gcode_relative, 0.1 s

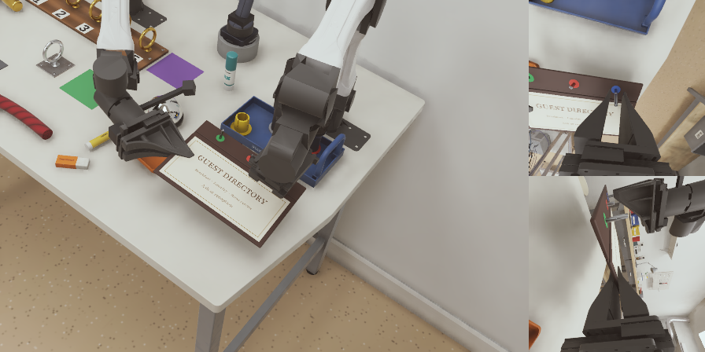R 417 193 104, 21 97 -14, 3 14 99, 4. L 338 356 111, -3 -12 -99, -3 99 -12, 20. Camera 974 633 884, -59 -29 -75, -58 81 13

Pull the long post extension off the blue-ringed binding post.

T1 G91 G1 X0.0 Y0.0 Z0.0 A0.0 B0.0 C0.0 S0.0
T2 G91 G1 X0.3 Y0.4 Z-0.1 A-0.2 B-1.6 C-12.7 S19.7
